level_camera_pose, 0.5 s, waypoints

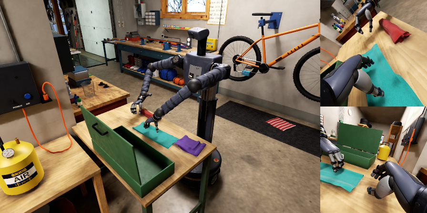R -222 846 1503, 5 75 -66, -62 -50 -61, 33, tips 14 23 124, 21 71 125, 4 71 125, -13 71 122, -28 73 110. L -83 882 1302, -1 100 1, 74 1 -67, 88, tips 15 5 125, 21 -98 126, 4 -98 125, -13 -98 122, -28 -99 105. Base. Camera 926, -1 46 89, 100 2 0
R444712626505575434438450439033t500500500i500500500m500500500r500500500l500500500 L479721576499600501574501433088t500500500i500500500m500500500r500500500l500500500 B500500500

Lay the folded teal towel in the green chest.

R445711626505575434438450439033 L479727576499600501574501433088l500500501
